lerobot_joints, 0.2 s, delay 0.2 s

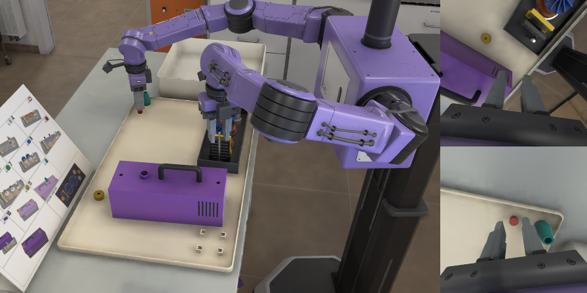R joints 91 31 68 46 80 89 -25, 656 -329 906, 0 0 -100, 21 -98 0, 30. L joints 117 24 71 110 85 90 -23, 409 25 1033, 0 0 -100, -97 -25 0, 28. Torso joints 786. Base. Camera 459 975 1742, -5 -79 -62, -100 4 2
{"right_j1.pos": 90.7, "right_j2.pos": 31.2, "right_j3.pos": 67.9, "right_j4.pos": 46.1, "right_j5.pos": 79.6, "right_j6.pos": 89.2, "right_j7.pos": -25.4, "right_grip.pos": 32, "left_j1.pos": 117.0, "left_j2.pos": 24.1, "left_j3.pos": 70.6, "left_j4.pos": 110.2, "left_j5.pos": 84.7, "left_j6.pos": 89.6, "left_j7.pos": -22.7, "left_grip.pos": 30, "t1.pos": 785.7, "forward.pos": 0.0, "left.pos": 0.0, "turn_left.pos": 0.0}

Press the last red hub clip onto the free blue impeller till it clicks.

{"right_j1.pos": 87.7, "right_j2.pos": 29.9, "right_j3.pos": 68.5, "right_j4.pos": 43.6, "right_j5.pos": 80.1, "right_j6.pos": 86.8, "right_j7.pos": -21.5, "right_grip.pos": 32, "left_j1.pos": 117.7, "left_j2.pos": 26.7, "left_j3.pos": 69.4, "left_j4.pos": 106.9, "left_j5.pos": 84.9, "left_j6.pos": 91.6, "left_j7.pos": -13.6, "left_grip.pos": 32, "t1.pos": 785.7, "forward.pos": 0.0, "left.pos": 0.0, "turn_left.pos": 0.0}
